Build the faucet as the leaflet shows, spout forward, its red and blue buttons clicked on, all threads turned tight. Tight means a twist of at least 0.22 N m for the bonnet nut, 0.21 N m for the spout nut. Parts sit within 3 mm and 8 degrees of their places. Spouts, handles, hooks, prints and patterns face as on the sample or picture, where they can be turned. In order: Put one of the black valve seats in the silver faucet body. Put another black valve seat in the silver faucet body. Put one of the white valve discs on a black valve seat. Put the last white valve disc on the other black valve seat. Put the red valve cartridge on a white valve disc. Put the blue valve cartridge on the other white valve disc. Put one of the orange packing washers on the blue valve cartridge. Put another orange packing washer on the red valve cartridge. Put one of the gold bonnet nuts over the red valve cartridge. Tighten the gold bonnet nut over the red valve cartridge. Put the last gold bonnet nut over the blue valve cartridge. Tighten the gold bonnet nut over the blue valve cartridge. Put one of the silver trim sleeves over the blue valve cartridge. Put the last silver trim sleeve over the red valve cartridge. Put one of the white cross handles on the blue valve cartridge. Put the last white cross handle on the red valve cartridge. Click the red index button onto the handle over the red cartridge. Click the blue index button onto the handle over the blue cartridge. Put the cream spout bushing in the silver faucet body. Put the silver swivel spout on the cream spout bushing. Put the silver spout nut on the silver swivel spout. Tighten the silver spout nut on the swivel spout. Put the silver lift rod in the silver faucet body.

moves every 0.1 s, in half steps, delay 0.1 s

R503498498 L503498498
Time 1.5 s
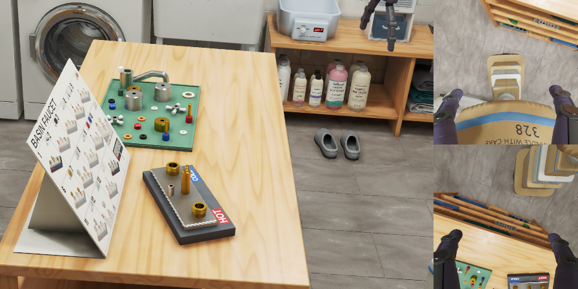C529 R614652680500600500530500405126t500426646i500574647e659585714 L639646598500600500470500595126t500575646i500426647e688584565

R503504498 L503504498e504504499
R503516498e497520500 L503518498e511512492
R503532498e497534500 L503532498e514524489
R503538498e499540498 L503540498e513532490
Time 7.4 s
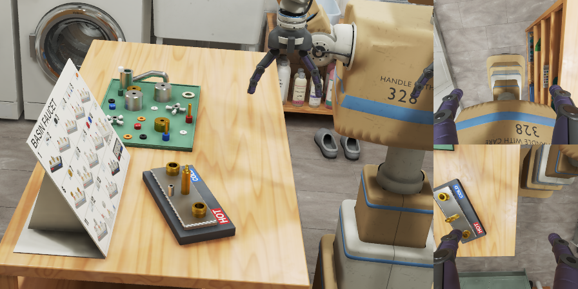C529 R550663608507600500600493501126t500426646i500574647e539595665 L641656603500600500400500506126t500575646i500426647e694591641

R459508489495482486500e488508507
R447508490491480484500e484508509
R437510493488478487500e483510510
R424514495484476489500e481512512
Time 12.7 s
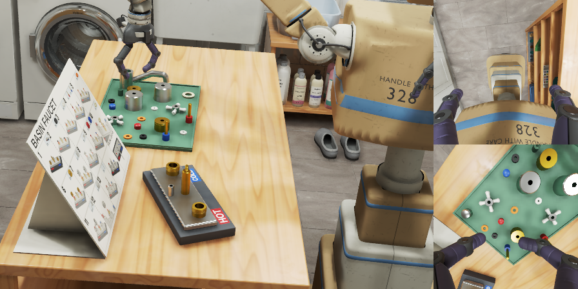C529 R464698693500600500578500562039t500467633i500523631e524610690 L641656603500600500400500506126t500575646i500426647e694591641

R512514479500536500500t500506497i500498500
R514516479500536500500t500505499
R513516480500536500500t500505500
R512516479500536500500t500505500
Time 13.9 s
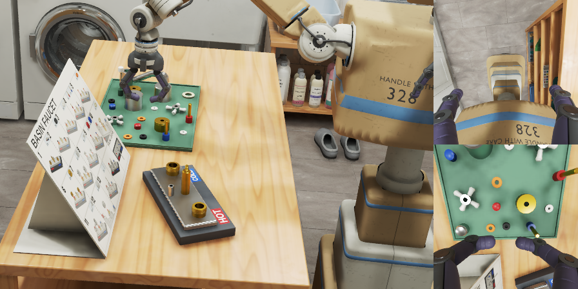C529 R470712678500600500598500481026t500478630i500521631e521616694 L641656603500600500400500506126t500575646i500426647e694591641

R513530480500534500500
R511538482498532501500
R509542488498522501500
R505538496500510500500
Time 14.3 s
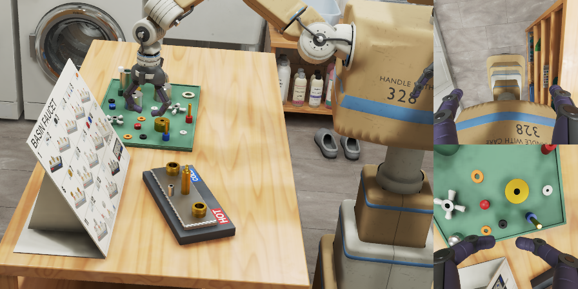C529 R472719674500600500593500463026t500478630i500521631e518621696 L641656603500600500400500506126t500575646i500426647e694591641

R504524499
hold
hold
hold
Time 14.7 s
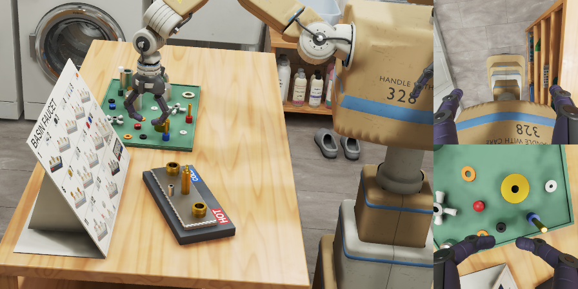C529 R472723674500600500592500462026t500478630i500521631e517623695 L641656603500600500400500506126t500575646i500426647e694591641

R494506505
R486516505
R490526503
R498534501
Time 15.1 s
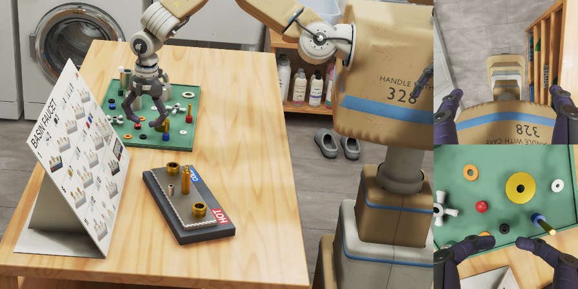C529 R470727674500600500592500462026t500478630i500521631e515626694 L641656603500600500400500506126t500575646i500426647e694591641

R501530502
R502522503
R502510503
hold
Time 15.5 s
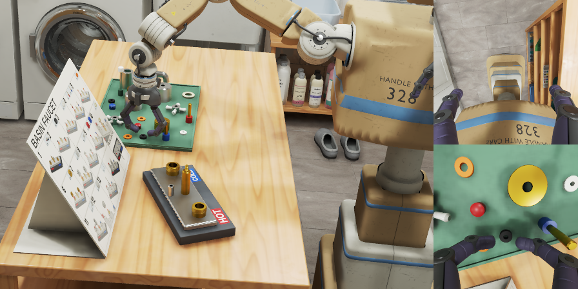C529 R470732674500600500592500462026t500478630i500521631e513629694 L641656603500600500400500506126t500575646i500426647e694591641

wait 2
R503498500
R503500500
R503502500
R501502502
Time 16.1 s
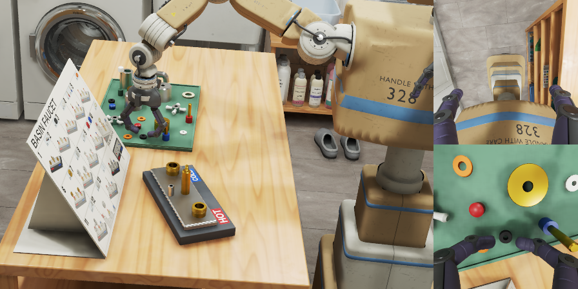C529 R470733674500600500592500462026t500478630i500521631e513629694 L641656603500600500400500506126t500575646i500426647e694591641

R501504502
R502504503
R504504502
R503502500
